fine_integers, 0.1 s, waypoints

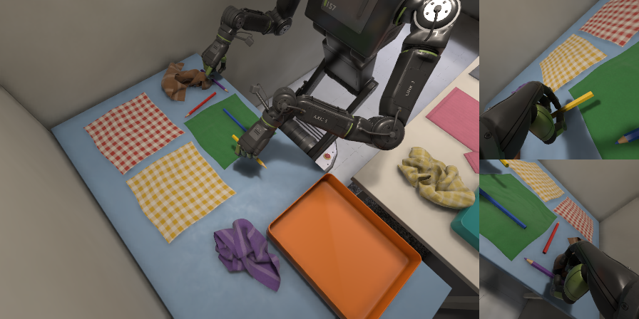R 391 -275 42, 1 0 -100, 100 9 1, 12, tips 17 28 106, 17 66 108, 7 44 74, -10 40 66, -22 39 59. L 538 82 68, -1 0 -100, -100 0 1, 0, tips 18 -35 107, 19 -56 108, 6 -44 64, -10 -42 58, -22 -41 52. Base. Camera 869 363 830, -34 -32 -88, -76 65 5
39142,-27454,4174,21167,23113,65,1197,1702,2786,10622,1732,6612,10787,655,4353,7372,-1019,4024,6561,-2181,3894,5914,53774,8163,6815,22166,-22258,-113,46,1796,-3457,10666,1912,-5564,10780,627,-4441,6445,-1034,-4173,5755,-2170,-4106,5249,0,0,0

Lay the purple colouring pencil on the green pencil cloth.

39172,-27162,3739,21253,23084,117,1287,1709,2700,10586,1747,6637,10716,654,4359,7325,-1029,4090,6501,-2155,3897,5919,51802,3803,6233,22143,-22258,-116,13,1849,-3861,10488,1969,-5168,10549,628,-4443,6436,-1050,-4192,5731,-2106,-4024,5328,10,-3,4
